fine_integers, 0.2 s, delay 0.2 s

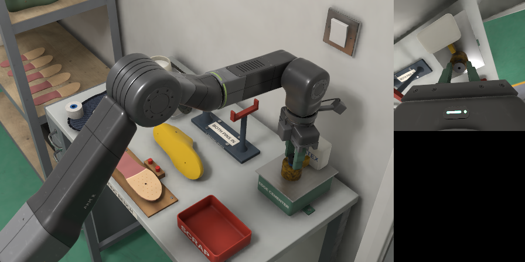R 630 -388 127, 0 0 -100, -77 -64 0, 35. Base. Camera -232 -529 953, 69 31 -66, 41 -91 -1
63037,-38826,12653,-28391,13406,-12,3456,0,0,0

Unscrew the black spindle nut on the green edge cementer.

63031,-38873,12617,-26150,17367,11,3456,7,-1,0
